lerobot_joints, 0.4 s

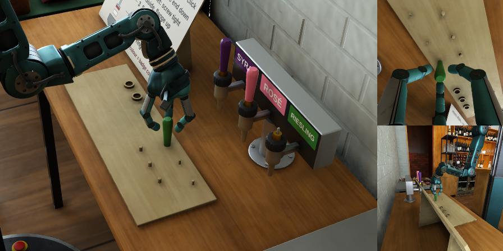R joints -46 6 100 -35 -85 -122, 377 218 80, 0 0 -100, -96 27 0, 39, tips 0 -28 152, 24 14 152, -24 14 152. Torso joints 777. Base. Camera 709 -799 1010, -20 72 -66, 95 30 4
{"j1.pos": -46.0, "j2.pos": 5.7, "j3.pos": 99.8, "j4.pos": -34.7, "j5.pos": -85.1, "j6.pos": -121.7, "grip.pos": 26, "thumb_x.pos": 0.0, "thumb_y.pos": -28.3, "thumb_z.pos": 152.3, "index_x.pos": 24.1, "index_y.pos": 13.9, "index_z.pos": 152.1, "middle_x.pos": -23.8, "middle_y.pos": 13.7, "middle_z.pos": 152.1, "t1.pos": 776.5, "forward.pos": 0.0, "left.pos": 0.0, "turn_left.pos": 0.0}

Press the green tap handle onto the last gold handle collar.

{"j1.pos": -46.0, "j2.pos": 5.7, "j3.pos": 99.7, "j4.pos": -34.7, "j5.pos": -84.9, "j6.pos": -121.5, "grip.pos": 15, "thumb_x.pos": 0.0, "thumb_y.pos": -17.3, "thumb_z.pos": 152.3, "index_x.pos": 15.1, "index_y.pos": 8.9, "index_z.pos": 152.1, "middle_x.pos": -14.8, "middle_y.pos": 8.7, "middle_z.pos": 152.1, "t1.pos": 776.5, "forward.pos": 0.0, "left.pos": 0.0, "turn_left.pos": 0.0}
